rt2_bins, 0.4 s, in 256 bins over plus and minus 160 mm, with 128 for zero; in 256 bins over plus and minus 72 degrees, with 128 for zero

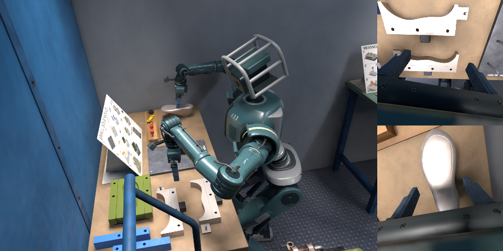R 422 -417 908, 22 3 -97, 11 -99 -1, 87. L 369 270 994, -1 -1 -100, 1 -100 1, 110. Base. Camera 222 1203 1818, 8 -83 -55, -100 -4 -8

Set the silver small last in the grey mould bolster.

0 129 127 113 128 128 128 52 128 128 128 128 128 128 0 128 128 128
